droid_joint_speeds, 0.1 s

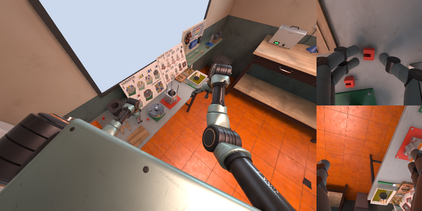R joints 46 -20 60 -14 -101 -78, 637 -62 291, 9 2 -100, 2 100 2, 126, tips 0 -75 146, 12 74 147, -12 74 147. L joints 3 17 76 17 -80 -128, 421 359 29, -1 -1 -100, 56 83 -1, 32, tips 0 25 145, 12 -24 146, -12 -24 147. Torso joints 904. Base. Camera 120 31 854, 51 23 -83, 41 -91 0

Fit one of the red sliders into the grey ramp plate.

[0.00, 0.00, 0.00, 0.00, 0.00, 0.00, 0.00, 0.000, 0.000, 0.000, 0.000, 0.000, 0.000, 0.000, 0.000, 0.000, 0.00, 0.00, 0.00, 0.00, 0.00, 0.00, 0.79, 0.000, 0.054, 0.020, 0.000, -0.027, 0.010, 0.000, -0.026, 0.020, 0.000, 0.000, 0.000, 0.00]
